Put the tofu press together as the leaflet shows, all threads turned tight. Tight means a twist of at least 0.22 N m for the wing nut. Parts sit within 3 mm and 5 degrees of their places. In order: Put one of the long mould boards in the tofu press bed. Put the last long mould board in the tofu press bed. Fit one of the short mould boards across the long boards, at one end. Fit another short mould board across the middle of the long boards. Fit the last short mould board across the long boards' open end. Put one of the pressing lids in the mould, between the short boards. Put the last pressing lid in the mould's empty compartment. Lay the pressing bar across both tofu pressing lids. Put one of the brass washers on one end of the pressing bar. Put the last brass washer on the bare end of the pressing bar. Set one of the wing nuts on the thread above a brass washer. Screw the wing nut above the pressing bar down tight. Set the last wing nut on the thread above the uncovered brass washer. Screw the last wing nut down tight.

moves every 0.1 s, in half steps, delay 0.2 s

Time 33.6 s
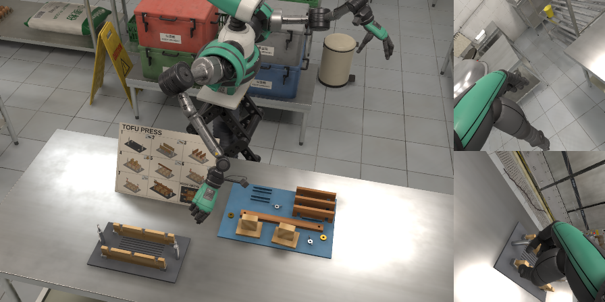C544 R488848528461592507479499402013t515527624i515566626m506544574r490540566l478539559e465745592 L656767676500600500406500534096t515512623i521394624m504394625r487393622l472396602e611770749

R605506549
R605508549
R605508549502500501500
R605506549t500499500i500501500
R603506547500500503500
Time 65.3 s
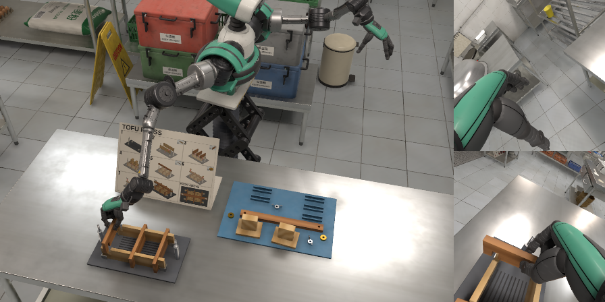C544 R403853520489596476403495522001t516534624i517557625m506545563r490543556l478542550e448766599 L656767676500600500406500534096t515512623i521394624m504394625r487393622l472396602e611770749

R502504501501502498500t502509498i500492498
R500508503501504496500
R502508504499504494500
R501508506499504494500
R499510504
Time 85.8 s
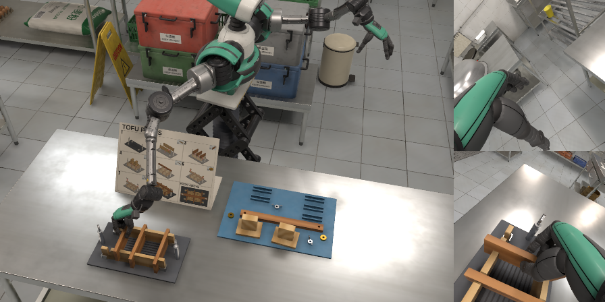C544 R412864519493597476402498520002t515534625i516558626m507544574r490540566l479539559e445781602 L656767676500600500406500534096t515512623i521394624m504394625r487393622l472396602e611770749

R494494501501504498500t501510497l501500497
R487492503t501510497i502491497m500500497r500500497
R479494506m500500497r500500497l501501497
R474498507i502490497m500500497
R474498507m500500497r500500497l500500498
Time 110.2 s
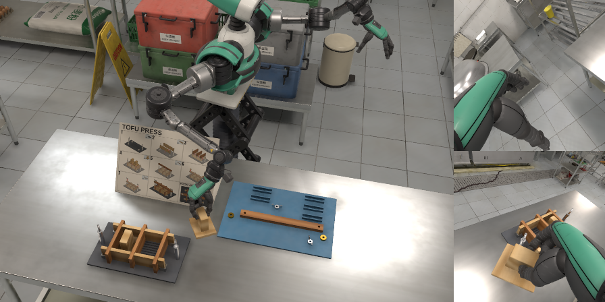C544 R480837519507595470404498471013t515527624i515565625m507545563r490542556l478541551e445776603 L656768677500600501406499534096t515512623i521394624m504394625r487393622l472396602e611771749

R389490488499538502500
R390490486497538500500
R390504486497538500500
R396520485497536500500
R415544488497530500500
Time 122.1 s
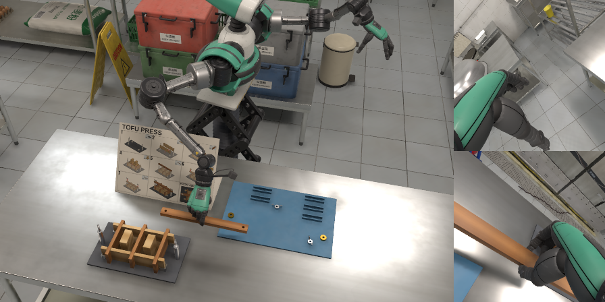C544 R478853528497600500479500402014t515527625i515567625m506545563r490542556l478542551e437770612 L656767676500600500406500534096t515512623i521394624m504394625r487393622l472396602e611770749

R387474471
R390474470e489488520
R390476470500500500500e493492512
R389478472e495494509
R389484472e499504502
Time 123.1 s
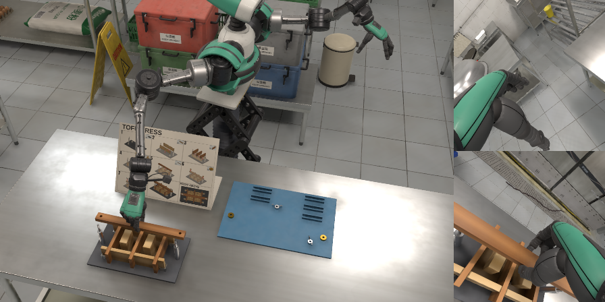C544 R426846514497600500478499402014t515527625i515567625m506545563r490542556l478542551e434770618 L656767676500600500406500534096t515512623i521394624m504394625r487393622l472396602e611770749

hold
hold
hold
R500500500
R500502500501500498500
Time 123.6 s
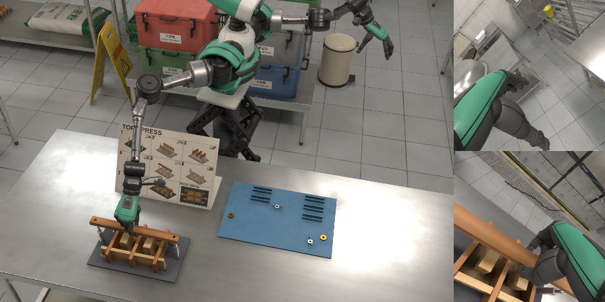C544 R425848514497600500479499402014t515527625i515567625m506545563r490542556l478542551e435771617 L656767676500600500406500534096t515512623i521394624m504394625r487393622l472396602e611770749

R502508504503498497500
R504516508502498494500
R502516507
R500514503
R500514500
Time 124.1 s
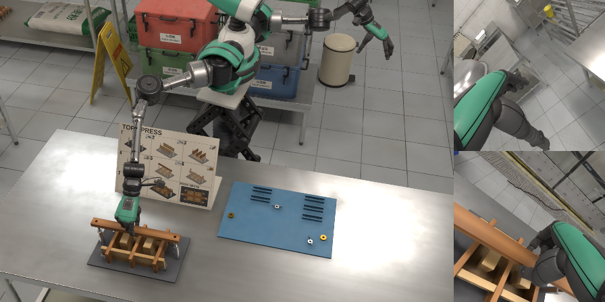C544 R425851515499600501479501402014t515527625i515567625m506545563r490542556l478542551e435774617 L656767676500600500406500534096t515512623i521394624m504394625r487393622l472396602e611770749

R501518498
R501526498
R500530500
R500532500
R500528500
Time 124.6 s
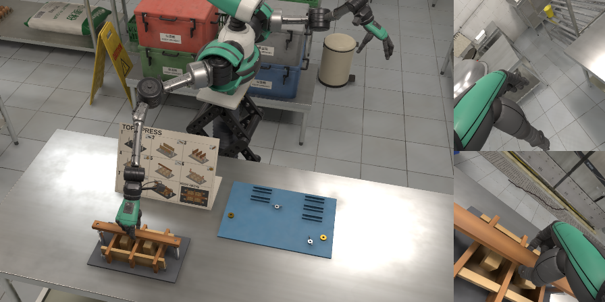C544 R425858515500600501479501402014t515527625i515567625m506545563r490542556l478542551e435776616 L656767676500600500406500534096t515512623i521394624m504394625r487393622l472396602e611770749

R500518500
R500512500
hold
hold
R500484500
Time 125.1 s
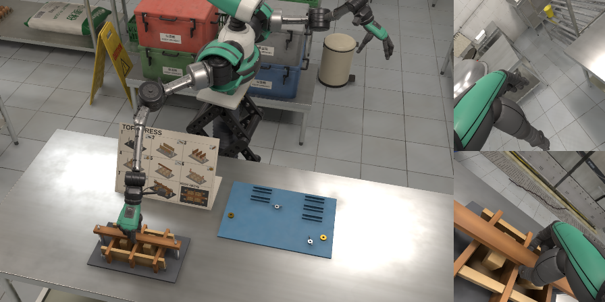C544 R425861515499600501479501402014t515526625i515566625m506545563r490542556l478542551e436779615 L656767676500600500406500534096t515512623i521394624m504394625r487393622l472396602e611770749

R500470500
R500464500
R500464500
R500464500
R500468500
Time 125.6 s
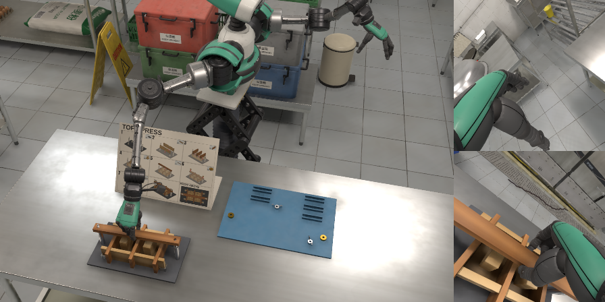C544 R425855515499600501479501402014t515526625i515566625m506545563r490542556l478542551e435775616 L656767676500600500406500534096t515512623i521394624m504394625r487393622l472396602e611770749

R500480500501498498500
hold
hold
hold
R503498500500500503500
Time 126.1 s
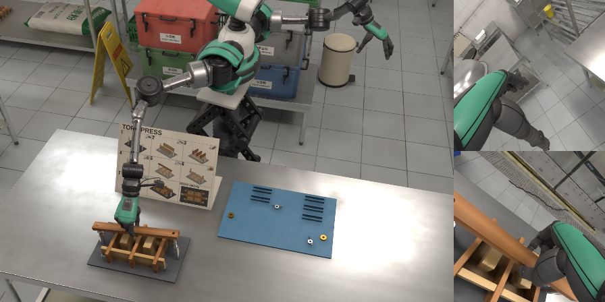C544 R425851515500600502480502402014t515526625i515566625m506545563r490542556l478542551e435774617 L656767676500600500406500534096t515512623i521394624m504394625r487393622l472396602e611770749

R503496500501500506500
R504498501501500506500
R504498501501500506500
R503498500501500506500
R503498500501500506500
R504498501501500506500
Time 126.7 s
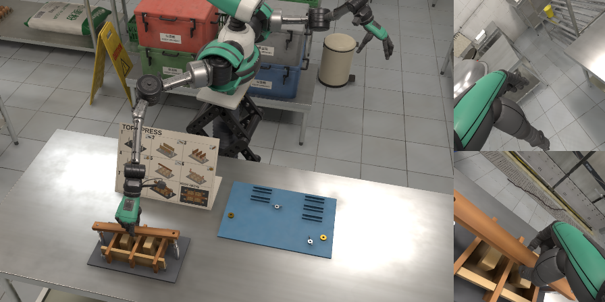C544 R425851515495600502480501402014t514526625i515566625m506545563r490542556l478542551e435772616 L656767676500600500406500534096t515512623i521394624m504394625r487393622l472396602e611770749

R504498501501500506500
R504498501501500506500
R504498498499500507500
R504498498499500507500
R504500501501500506500
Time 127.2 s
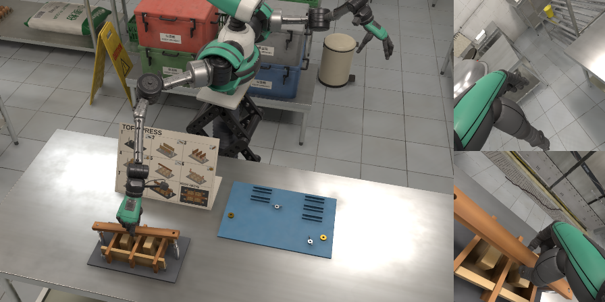C544 R425851515491600503480501402014t514526624i515567625m506545563r490542556l478542551e436770615 L656767676500600500406500534096t515512623i521394624m504394625r487393622l472396602e611770749

R504500501501500506500
R504498501501500506500
hold
hold
hold
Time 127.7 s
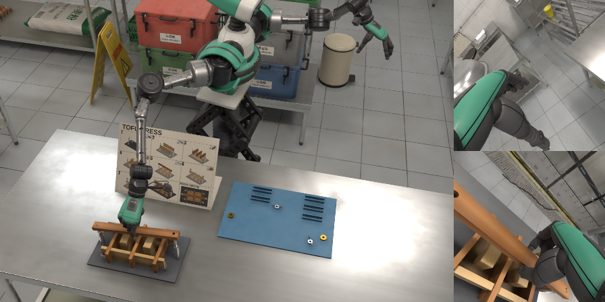C544 R425851515486599503480500402014t514526624i515567625m506545563r490542556l478542551e436768614 L656767676500600500406500534096t515512623i521394624m504394625r487393622l472396602e611770749

R503498500500500503500
R503498500501500506500
R504498498501500506500
R506498499501500506500
R504498501501500506500
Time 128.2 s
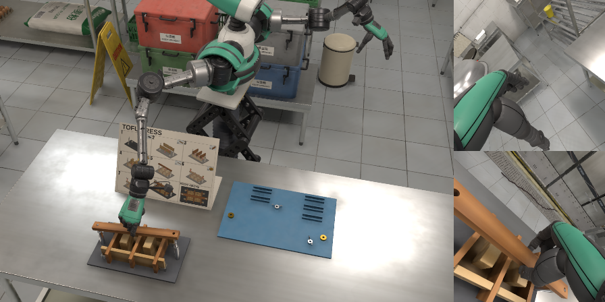C544 R425851515483599503480500402014t514527624i515567625m506545563r490542556l478542551e437768614 L656767676500600500406500534096t515512623i521394624m504394625r487393622l472396602e611770749

R504498501501500506500
R504498498502500504500
R504498498501500506500
R504498498501500506500t503513496r499501499
R504498501501500506500
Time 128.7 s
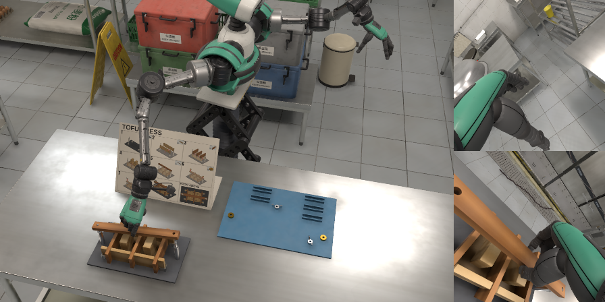C544 R426851515478598504479499402014t514527624i515567625m506545563r490542556l478542551e437767613 L656767676500600500406500534096t515512623i521394624m504394625r487393622l472396602e611770749

R504496501501500506500
R506496499501500506500
R506498499501500506500
hold
R506498499500500503500
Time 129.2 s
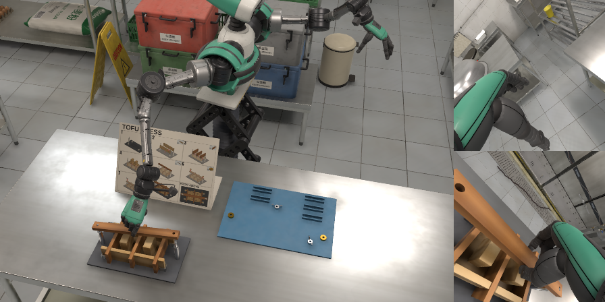C544 R426851515474596505479499402014t514527624i515567625m506545563r489543556l478542551e438766612 L656767676500600500406500534096t515512623i521394624m504394625r487393622l472396602e611770749

hold
hold
R504498498500500503500
R504498498499500504500
R506498499501500506500
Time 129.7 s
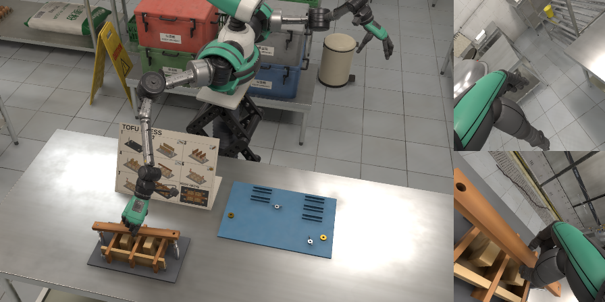C544 R426851515472596505479499402014t514527624i515567625m506545563r489543556l478542551e438766611 L656767676500600500406500534096t515512623i521394624m504394625r487393622l472396602e611770749

R506496499501500506500
R506496499501500506500
R506498499499500507500
R506498499499500507500t504512497
R506498499501500506500
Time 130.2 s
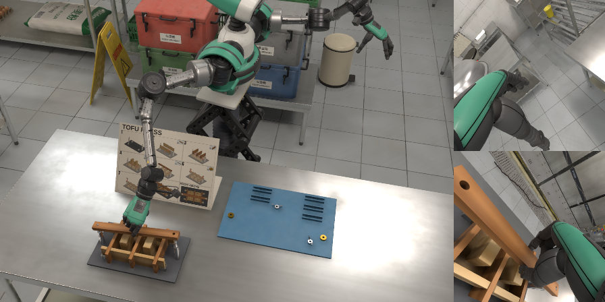C544 R426851515467594505479498402014t514527624i515567625m506545563r489543556l478542551e439765610 L656767676500600500406500534096t515512623i521394624m504394625r487393622l472396602e611770749

R506498499501500506500
R507498498501500506500
R507498498501500506500
R506496499501502506500
R506496499
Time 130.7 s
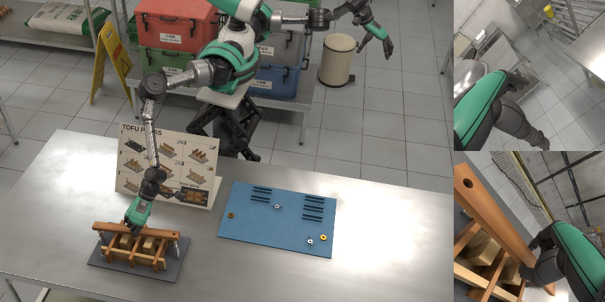C544 R426851515462593506479498402014t515527624i515567625m506545563r489543556l478542551e440765609 L656767676500600500406500534096t515512623i521394624m504394625r487393622l472396602e611770749

R506496499499500502500
hold
hold
R506498499500500503500
R506498499502500504500
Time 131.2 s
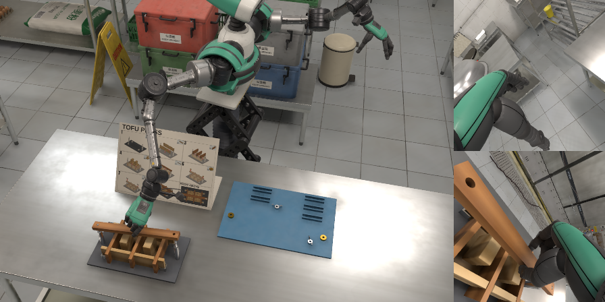C544 R426851515461592506479497402014t515527624i515567625m506545563r489543556l478542551e440765609 L656767676500600500406500534096t515512623i521394624m504394625r487393622l472396602e611770749

R507498498502500504500
R507496498502500504500
R506496499501500506500
R506498499502500507500
R507498498
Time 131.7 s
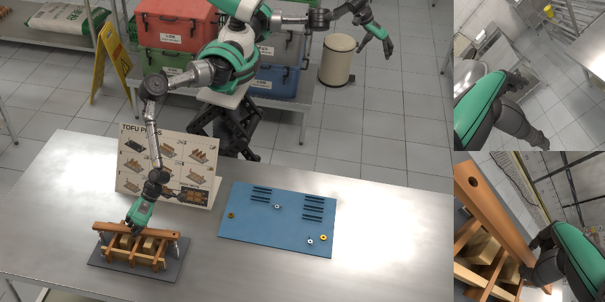C544 R426851515457590507479498402014t515527624i515567625m506545563r489543556l478542551e441764607 L656767676500600500406500534096t515512623i521394624m504394625r487393622l472396602e611770749

R507498498503500505500
R507496498503500505500
R507498501501500506500
R507498501501500506500
R506498499502500504500
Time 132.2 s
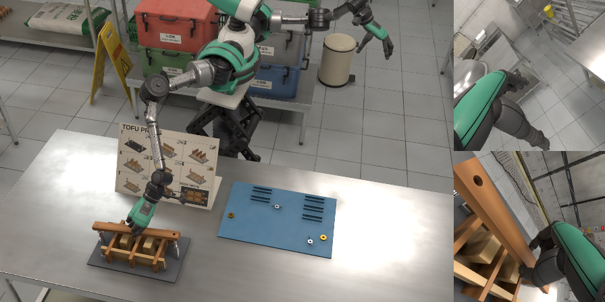C544 R426851515453588509479499402014t515527624i515567625m506545563r489543556l478542551e442764606 L656767676500600500406500534096t515512623i521394624m504394625r487393622l472396602e611770749

hold
hold
R506496499
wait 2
R504492498
R504488498t502512497
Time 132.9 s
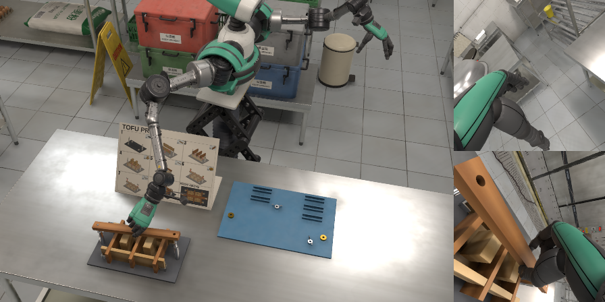C544 R427852515451587510479499402014t515527624i515567625m506545563r489543556l478542551e443764605 L656767676500600500406500534096t515512623i521394624m504394625r487393622l472396602e611770749

hold
hold
R506496499
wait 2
R506496499500500503500
R506496499502500504500
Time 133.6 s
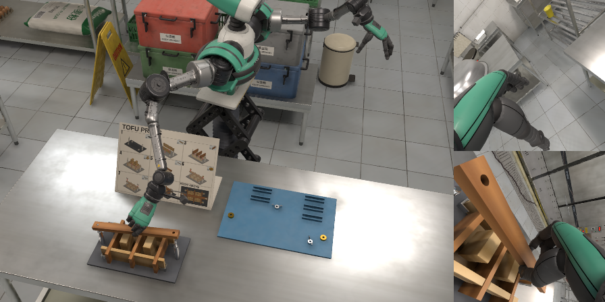C544 R426850515451587510479499402014t515527624i515567625m506545563r489543556l478542551e443764605 L656767676500600500406500534096t515512623i521394624m504394625r487393622l472396602e611770749

R507498498501500506500
R507498498501500506500
R508498499501500506500
R508498499502500504500
R507498498502500504500
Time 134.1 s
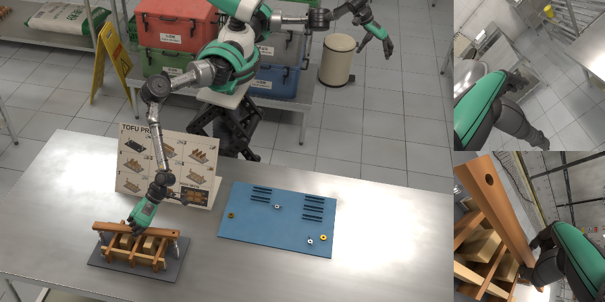C544 R427850515447584511479499402014t515527624i515567626m506545563r489543556l478542551e444764604 L656767676500600500406500534096t515512623i521394624m504394625r487393622l472396602e611770749

R506498499501500506500
R506498499501500506500
R508498499501500506500
R507496498501500506500
R507498498501500506500
